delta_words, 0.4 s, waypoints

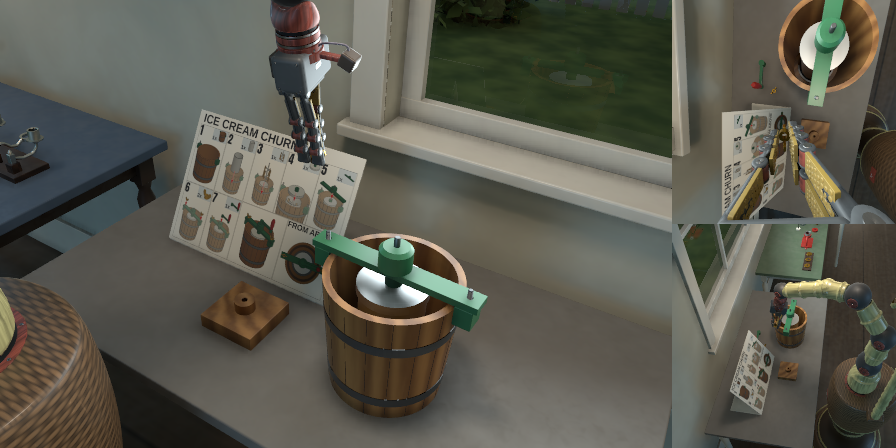R -26 448 876, 11 99 12, -41 15 -90, 15. Base. Camera 809, 1 56 83, 100 -2 0

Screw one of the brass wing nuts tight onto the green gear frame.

R right 25 up 3 near 74 tipnear 7 ccw 2 tipleft 6 close 15 B500500500
